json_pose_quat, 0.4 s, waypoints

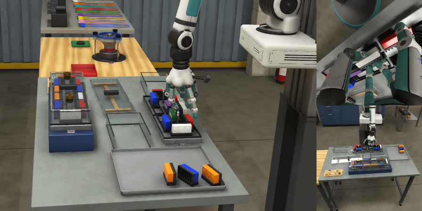R 398 51 926, -7 -7 -99, 99 11 -8, 23, tips 0 -21 146, 89 -29 145, 12 15 146, -11 15 146, -89 -29 145. Base. Camera 696 1819 1583, -11 -93 -35, -99 10 5
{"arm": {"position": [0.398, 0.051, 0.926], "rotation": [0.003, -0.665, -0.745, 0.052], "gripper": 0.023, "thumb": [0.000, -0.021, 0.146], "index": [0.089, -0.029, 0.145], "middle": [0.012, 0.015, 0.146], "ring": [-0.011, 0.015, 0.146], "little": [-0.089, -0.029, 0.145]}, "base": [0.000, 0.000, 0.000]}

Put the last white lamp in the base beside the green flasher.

{"arm": {"position": [0.399, 0.050, 0.921], "rotation": [0.027, -0.669, -0.740, 0.071], "gripper": 0.009, "thumb": [0.000, -0.003, 0.136], "middle": [0.010, 0.001, 0.140], "ring": [-0.009, 0.001, 0.139], "little": [-0.089, -0.029, 0.146]}}
